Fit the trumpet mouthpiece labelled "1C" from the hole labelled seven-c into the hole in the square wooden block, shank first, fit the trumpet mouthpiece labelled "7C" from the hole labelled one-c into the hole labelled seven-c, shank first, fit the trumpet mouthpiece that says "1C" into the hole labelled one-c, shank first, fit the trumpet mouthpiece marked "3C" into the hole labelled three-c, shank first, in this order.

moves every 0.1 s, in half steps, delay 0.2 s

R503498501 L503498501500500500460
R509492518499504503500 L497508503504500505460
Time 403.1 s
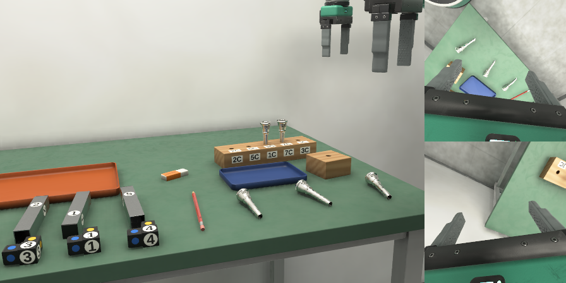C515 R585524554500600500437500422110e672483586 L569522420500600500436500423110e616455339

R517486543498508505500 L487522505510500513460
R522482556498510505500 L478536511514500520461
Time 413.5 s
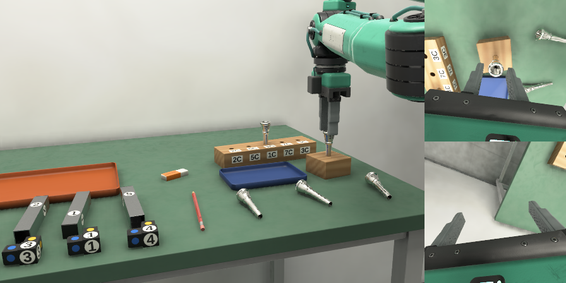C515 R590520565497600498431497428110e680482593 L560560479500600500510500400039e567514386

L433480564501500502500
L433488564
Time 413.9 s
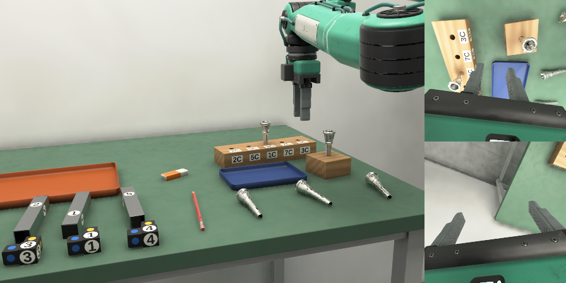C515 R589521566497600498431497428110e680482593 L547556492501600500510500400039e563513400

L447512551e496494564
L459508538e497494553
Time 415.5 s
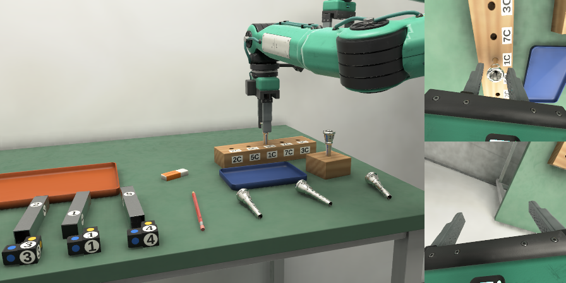C515 R590520565497600498431497428110e680482593 L530566507500600500509500400039e562516419

hold
hold
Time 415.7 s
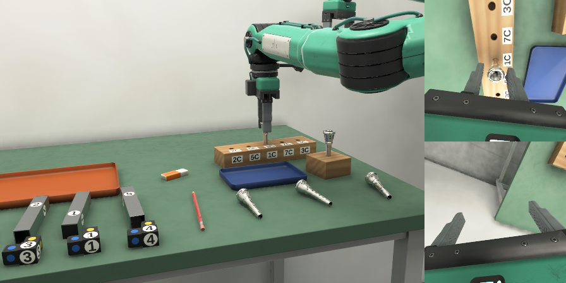C515 R590520565497600498431497428110e680482593 L530566508500600500509500400029e562516419

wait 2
L504484499
L504470499
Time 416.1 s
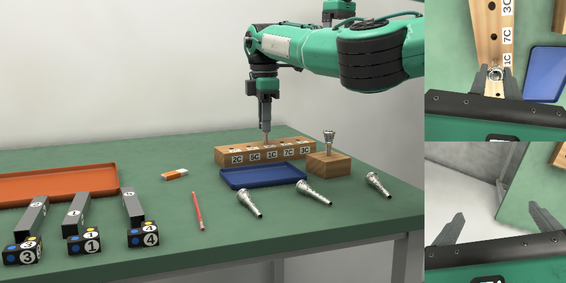C515 R590520565497600498431497428110e680482593 L530566507500600500509500400026e562516419

L504454500
L507448501
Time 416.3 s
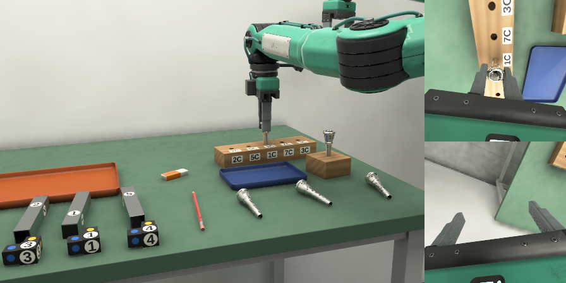C515 R590521566497600498431497428110e680482593 L530566507500600500509500400026e562516419

L519452505
L535464512
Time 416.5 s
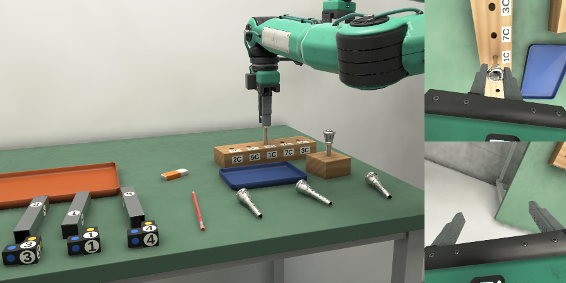C515 R590520565497600498431497428110e680482593 L530561507500600500509500400026e561514419

L545480516e499492509
L548492517
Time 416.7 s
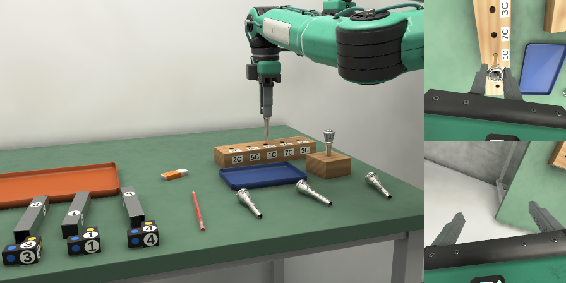C515 R590520565497600498431497428110e680482593 L531556508500600500509500400026e561512419

L535506512
L519514505
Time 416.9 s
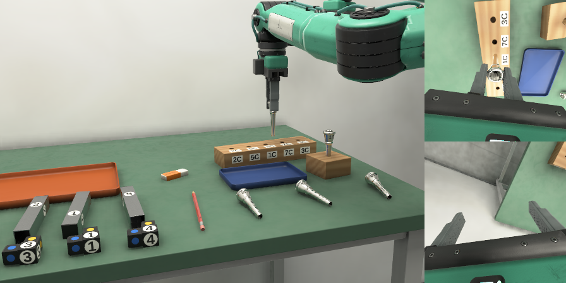C515 R590521565497600498431497428110e680482593 L536554509500600500509500400026e561511420

L507510501
L504502500
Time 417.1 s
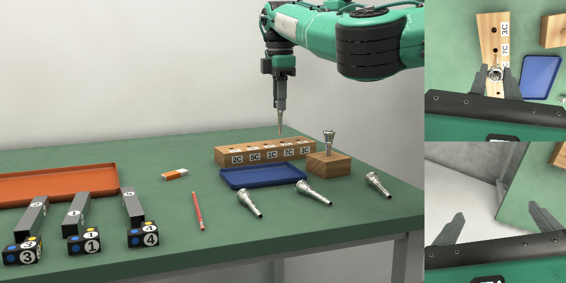C515 R590520566497600498431497428110e680482593 L539554511500600500509500400026e561512420

hold
hold
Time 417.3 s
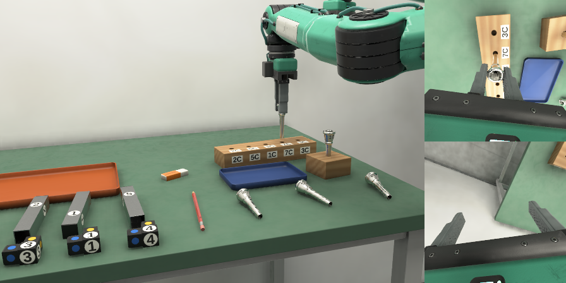C515 R590520565497600498431497428110e680482593 L540556511500600500509500400026e561513420

L503502501
L503508501
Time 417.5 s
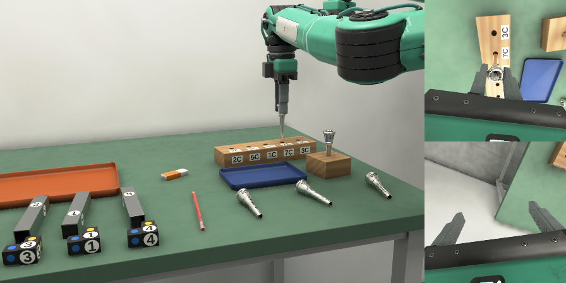C515 R590520565497600498431497428110e680482593 L541556511500600500509500400026e561513420

L504510500
L504510500
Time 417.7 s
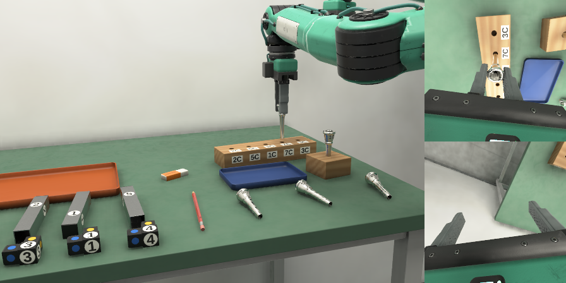C515 R590520565497600498431497428110e680482593 L541557511500600500509500400026e561513420

L502512499
L502512499
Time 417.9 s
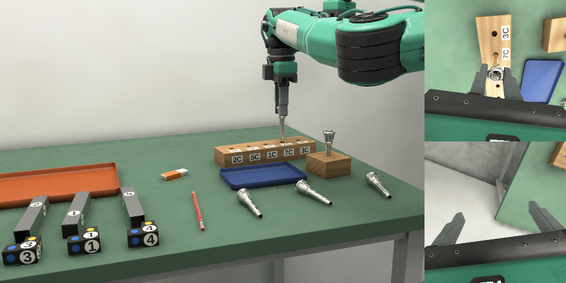C515 R590521566497600498431497428110e680482593 L541558511500600500509500400026e561514420

L502514499
L503516501
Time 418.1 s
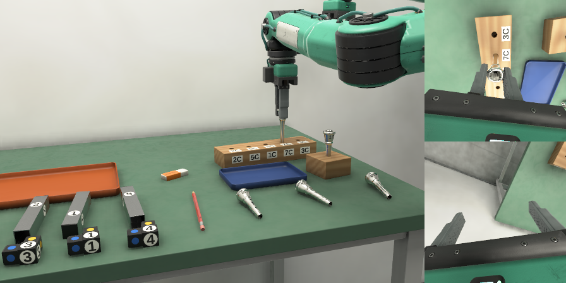C515 R590520565497600498431497428110e680482593 L541560511500600500509500400026e561514420

L503518501
L504520499
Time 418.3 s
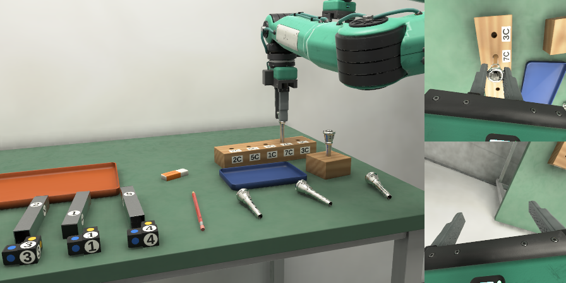C515 R590520565497600498431497428110e680482593 L541561511500600500509500400026e562515420

L504516499
L503508501
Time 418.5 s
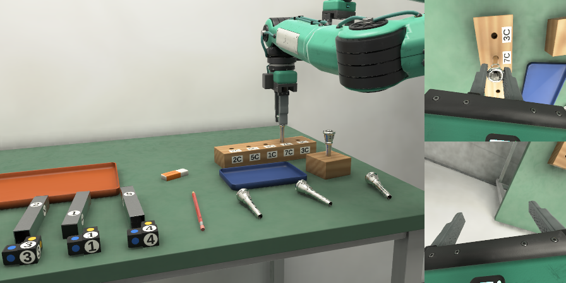C515 R590520565497600498431497428110e680482593 L541563511500600500509500400026e562516420

L503502501
hold
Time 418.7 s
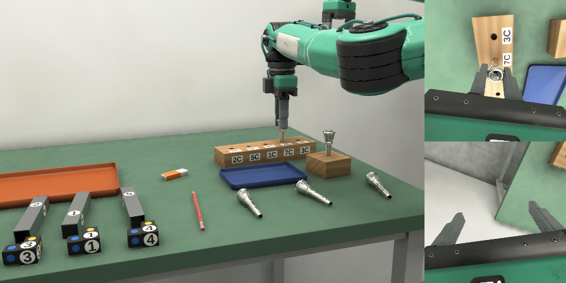C515 R590521566497600498431497428110e680482593 L541566511500600500509500400026e562517420

hold
L503500501501500502513
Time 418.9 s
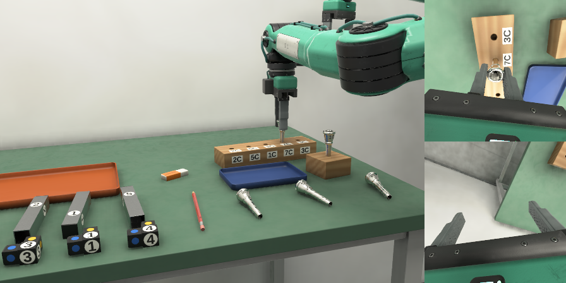C515 R590520565497600498431497428110e680482593 L541566511500600500509500400026e562517420

hold
L502500499500500500500
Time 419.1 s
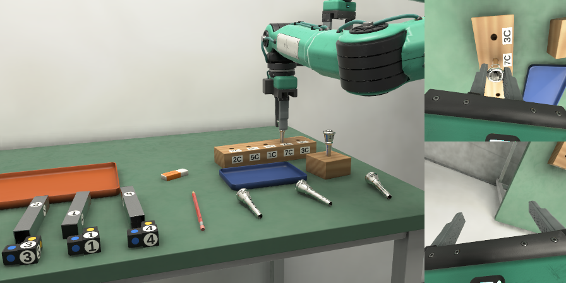C515 R590520565497600498431497428110e680482593 L541566511500600500509500400026e562517420

hold
L504484499
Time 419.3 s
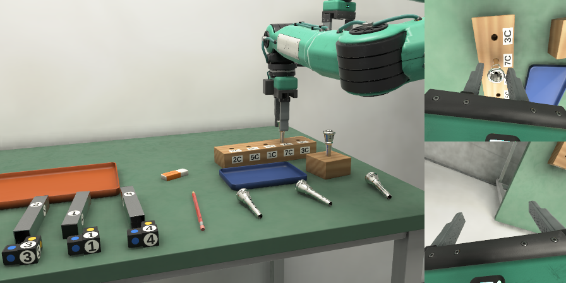C515 R590521566497600498431497428110e680482593 L541567511499600500509500400039e562518420

L504462500
L515450483
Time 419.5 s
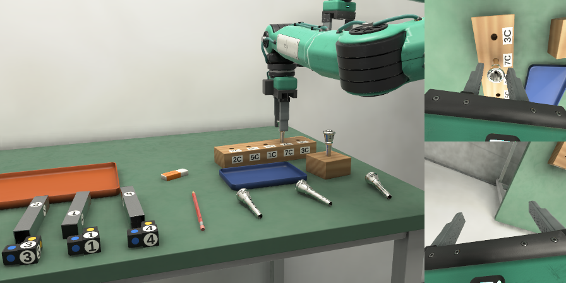C515 R590521566497600498431497428110e680482593 L541567511500600500509500400039e562518420

L534456450e498482451
L549468422e502486419
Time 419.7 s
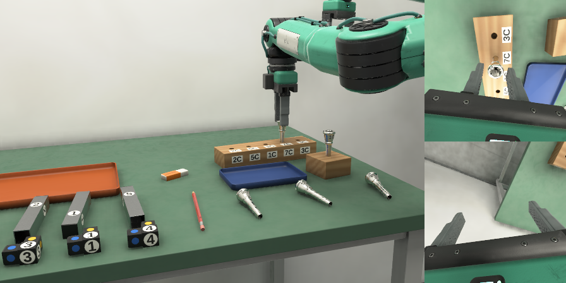C515 R590521565497600498431497428110e680482593 L541562511500600500509500400039e562516420

L559476410
L560486409
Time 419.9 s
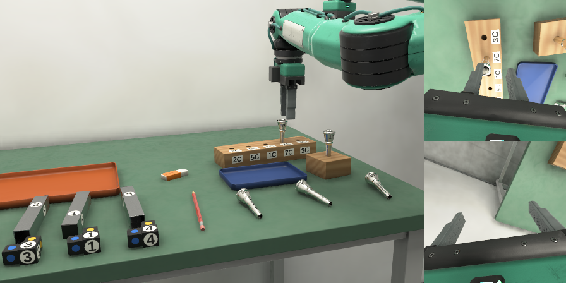C515 R590521566497600498431496428110e680482593 L545558504499600500509500400039e561514414

L558502412
L551510423
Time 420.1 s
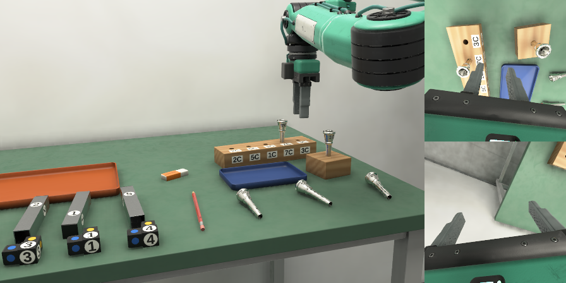C515 R590520565497600498431497428110e680482593 L551556494499600501509501400039e562513404

L543512440
L528508463
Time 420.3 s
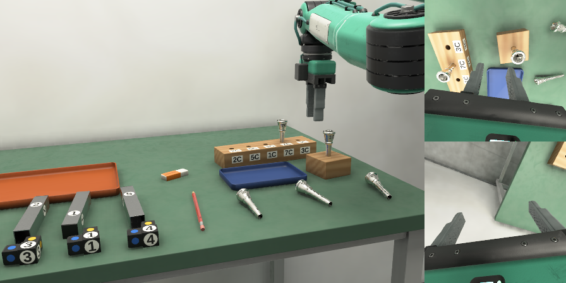C515 R590520565497600498431497428110e680482593 L557556485499600501509501400039e564513394

L513504484
hold
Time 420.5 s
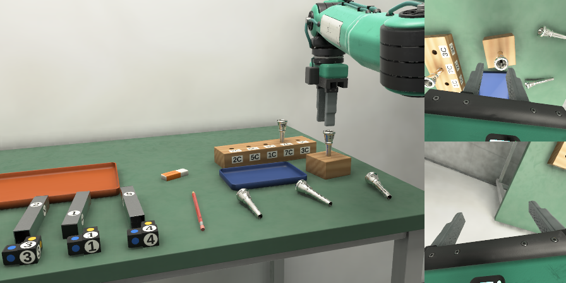C515 R590520565497600498431497428110e680482593 L560557479499600500509501400039e566513387

hold
hold
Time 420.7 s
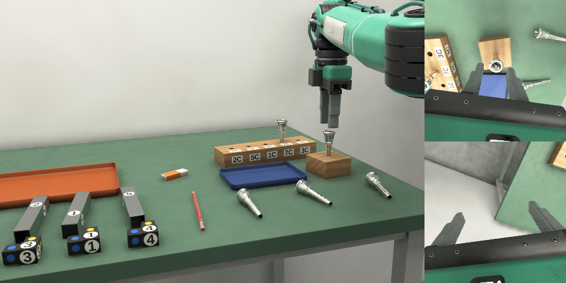C515 R590520565497600498431497428110e680482593 L561558478499600500509500400039e567513385

L504518499
L504538499
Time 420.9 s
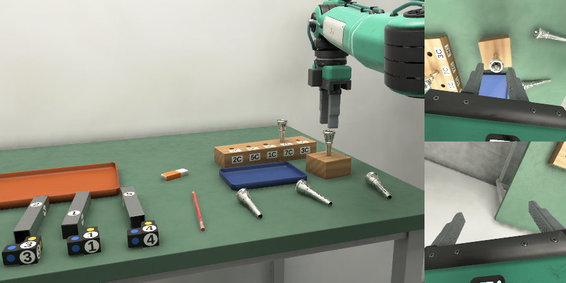C515 R589521566497600498431497428110e680482593 L561558478500600500509500400039e567513385

L501538497
L502526499499498498500
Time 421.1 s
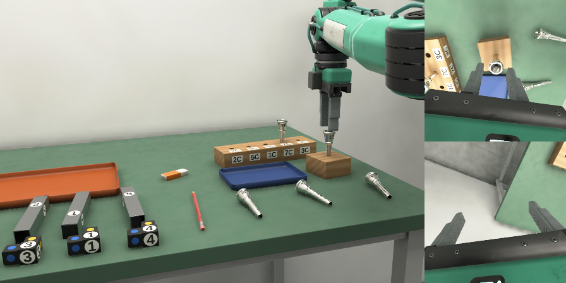C515 R590520565497600498431497428110e680482593 L561561478500600500509500400039e567514385

L502512499
hold
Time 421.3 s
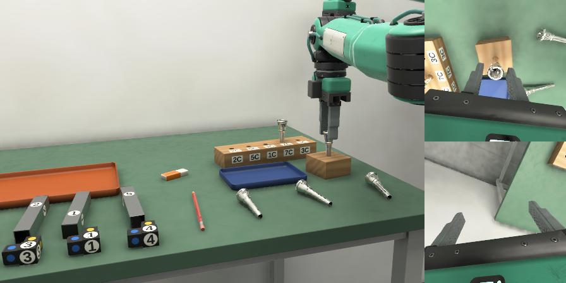C515 R590520565497600498431497428110e680482593 L561565478500600500509500400039e567515385

hold
L504498500501500502461
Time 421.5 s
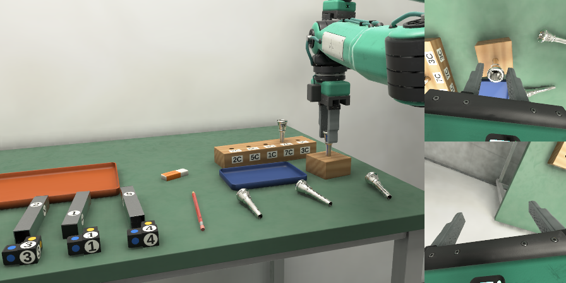C515 R590520565497600498431497428110e680482593 L561566478501600500510500400039e567516385

hold
hold
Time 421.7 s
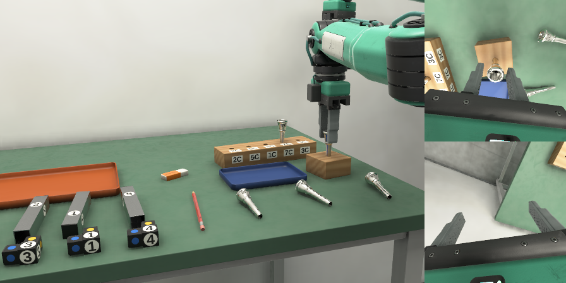C515 R590520565497600498431497428110e680482593 L561566478501600500510500400039e567516385

hold
hold
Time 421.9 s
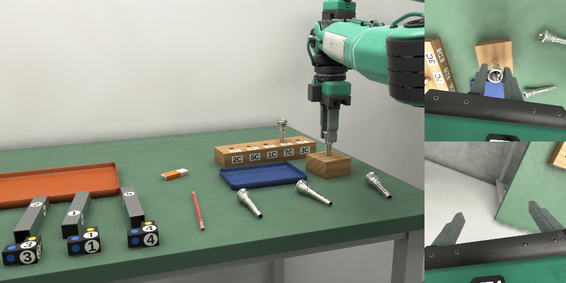C515 R590520565497600498431497428110e680482593 L561566478500600500510500400026e568516384

hold
L502486499
L502470499e496488506
L503454501e494480507
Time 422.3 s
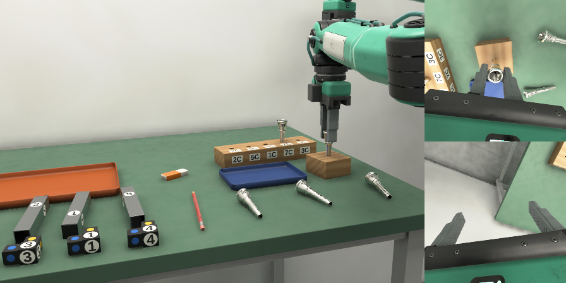C515 R590520565497600498431497428110e680482593 L561566478500600500510500400026e568516384

L501446504
L492444512
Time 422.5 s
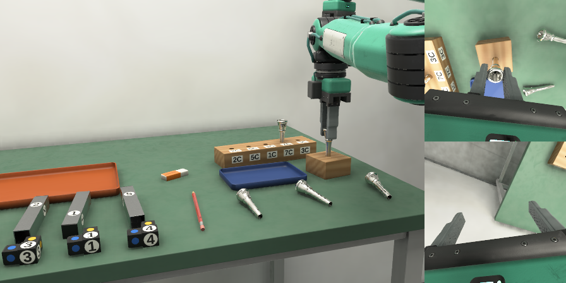C515 R589521565497600498431497428110e680482593 L561563478500600500510500400026e567515384

L479448523
L456462541
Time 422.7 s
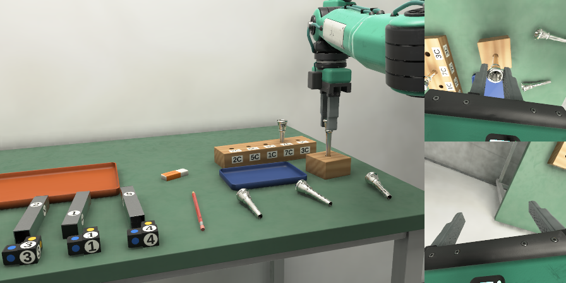C515 R590520565497600498431497428110e680482593 L561558478500600500510500400026e567512385

L441478558
L434488565
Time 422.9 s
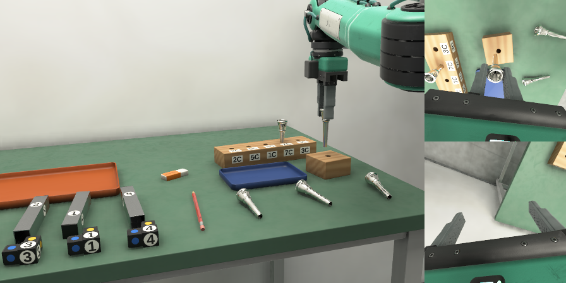C515 R590520565497600498431497428110e680482593 L559552480500600500510500400026e566511388

L432494566
L431500564e487494581
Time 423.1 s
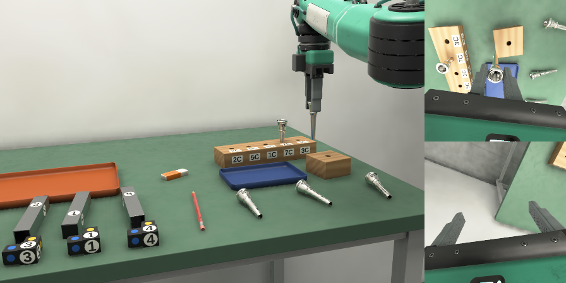C515 R590520565497600498431497428110e680482593 L554550485500600500510500400026e564511395

L435504563e491494579
L442508555e495500573
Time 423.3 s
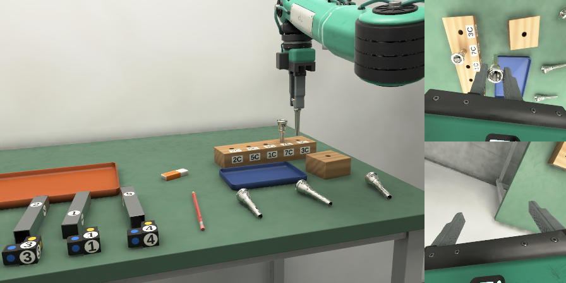C515 R589521566497600498431497428110e680482593 L544550494501600500510500401026e562511403

L454514546e499502561
L474522527
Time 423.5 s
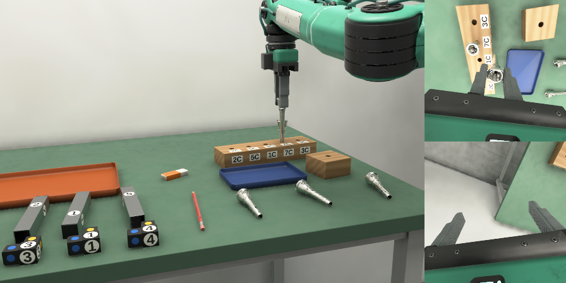C515 R590520565497600498431497428110e680482593 L537550501501600500510499400026e561510411

L491524510
L500516500
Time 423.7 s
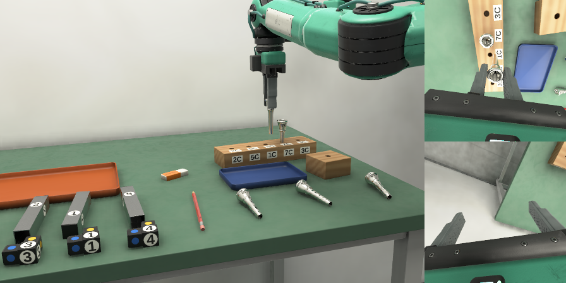C515 R590520566497600498431497428110e680482593 L532552506501600500510500400026e561510418

hold
hold
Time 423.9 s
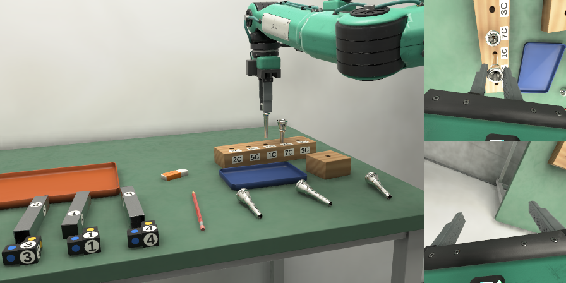C515 R590521566497600498431497428110e680482593 L530555507500600500510500401026e561511419

L504498500
hold
